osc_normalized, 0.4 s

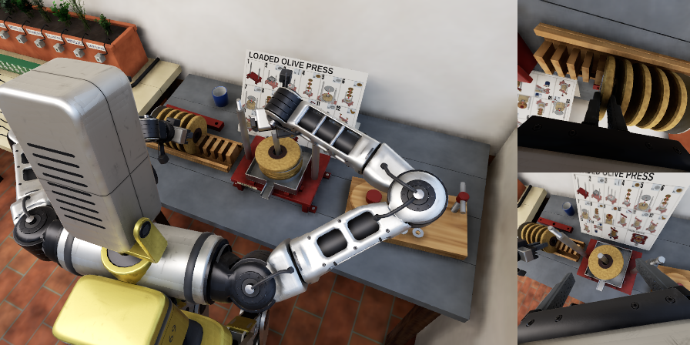R 460 -170 342, 54 20 -82, 35 -94 0, 110. L 564 186 124, 64 -11 -76, 18 98 0, 14. Base. Camera -142 -334 999, 55 22 -81, 25 -96 -9

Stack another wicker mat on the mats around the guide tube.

[0.000, 0.000, 0.000, 0.000, 0.000, 0.000, -1.00, -0.002, 0.000, 0.101, 0.000, 0.000, 0.000, 1.00, 0.000, 0.000, 0.000]
